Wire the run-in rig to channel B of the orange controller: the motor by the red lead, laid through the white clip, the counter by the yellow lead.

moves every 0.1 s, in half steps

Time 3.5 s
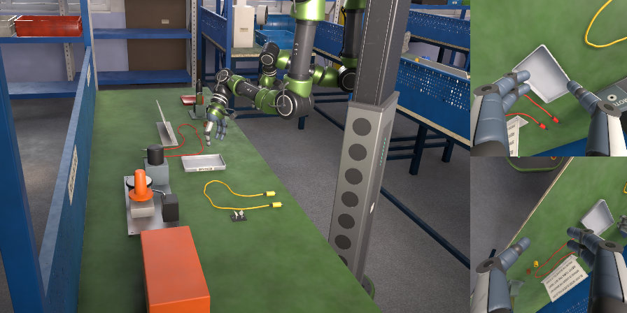C524 R531644710475596487454476415058t500462646i512537647m488537647e621606692 L484662651495600503451500413058t500538646i512463646m488463646e552606600

L502498498
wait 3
R502498498 L502498498
L504498499
hold
hold
L502498498
hold
hold
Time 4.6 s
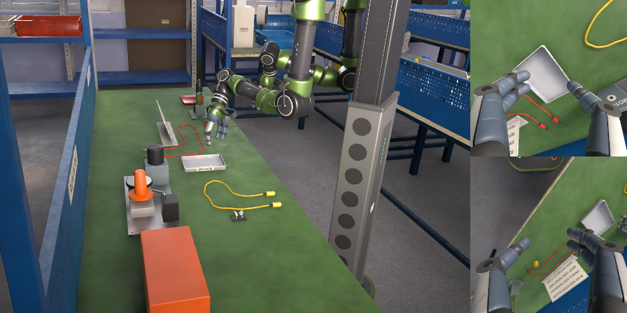C524 R532644710475596487453476415058t500462646i512537647m488537647e621606692 L485662651495600503451500413058t500538646i512463646m488463646e553606600

B501499501
B504496506
B510490516
B518482529
B526475540
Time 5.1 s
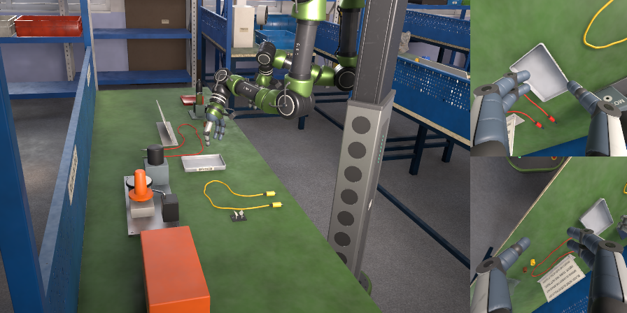C524 R526644712476596486458477412058t500462646i512537647m488537647e617606698 L482661650495600503456501410058t500538646i512463646m488463646e553606603

B533468550
B538463559
B543459567
B548456574
B552454578
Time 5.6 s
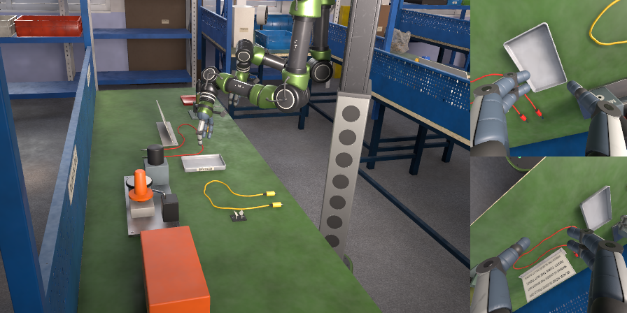C524 R501644722480596480479476405058t500462646i512537647m488537647e594606726 L472661652494600501477500403058t500538646i512463646m488463646e552606620

B554452581
B554451582
B553451582
B552453579
B549455575
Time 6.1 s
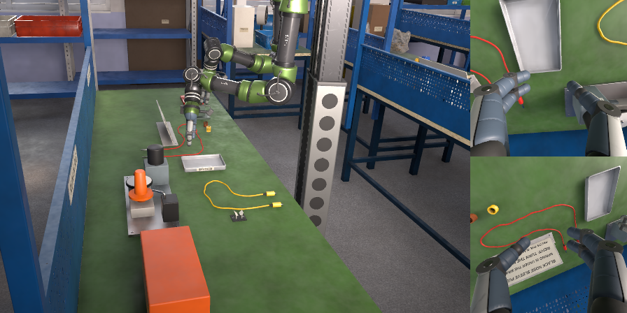C524 R467644725486596475507476403058t500462646i512537647m488537647e556606755 L459661650494600500506500400058t500538646i512463646m488463646e545606641

B545458570
B540463563
B535468553
B528473543
B521479533
